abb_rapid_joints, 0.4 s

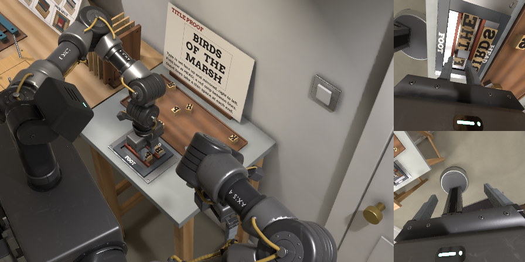R joints 131 31 -89 137 -77 40 -159, 344 -177 1259, 0 0 -100, 0 -100 0, 110. L joints 82 44 -113 119 -67 -18 85, 401 293 891, 0 0 -100, 97 23 0, 29. Torso joints 835. Camera -18 -676 2347, 33 52 -79, 86 -51 1
T_ROB_R: MoveAbsJ [131.5,30.9,-88.7,137.0,-76.8,40.4,-158.6], vmax, fine, tool0;
T_ROB_R: g_MoveTo 110.0;
T_ROB_L: MoveAbsJ [82.0,44.3,-112.8,118.8,-67.2,-18.5,85.3], vmax, fine, tool0;
T_ROB_L: g_MoveTo 28.9;
Set_torso [835.0];

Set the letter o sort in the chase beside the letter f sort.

T_ROB_R: MoveAbsJ [131.4,31.0,-88.9,136.7,-77.0,40.2,-159.1], vmax, fine, tool0;
T_ROB_L: MoveAbsJ [84.8,38.8,-109.7,113.2,-70.2,-12.6,93.7], vmax, fine, tool0;
T_ROB_L: g_MoveTo 32.9;
